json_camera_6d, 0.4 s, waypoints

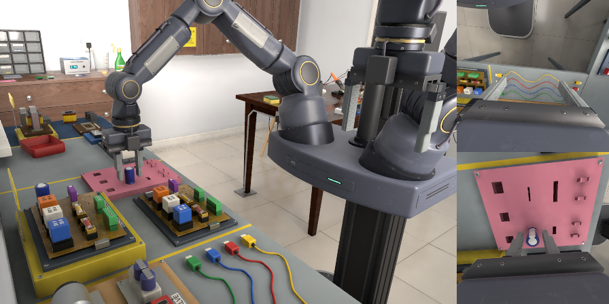R -255 55 904, -3 94 35, 81 -18 56, 40. L 233 -30 532, -3 94 35, 60 30 -75, 110. Base. Camera 414, 3 -94 -35
{"right": {"position": [-0.255, 0.055, 0.904], "rotation": [-0.583, -0.302, 0.754, 0.812, -0.178, 0.556], "gripper": 0.040}, "left": {"position": [0.233, -0.030, 0.532], "rotation": [0.803, -0.186, 0.566, 0.595, 0.295, -0.747], "gripper": 0.110}, "base": [0.000, 0.000, 0.000]}

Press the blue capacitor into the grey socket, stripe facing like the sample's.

{"right": {"position": [-0.254, 0.056, 0.903], "rotation": [-0.582, -0.296, 0.758, 0.813, -0.176, 0.555], "gripper": 0.000}, "left": {"position": [0.233, -0.030, 0.532], "rotation": [0.803, -0.185, 0.566, 0.595, 0.295, -0.747], "gripper": 0.110}, "base": [0.000, 0.000, 0.000]}
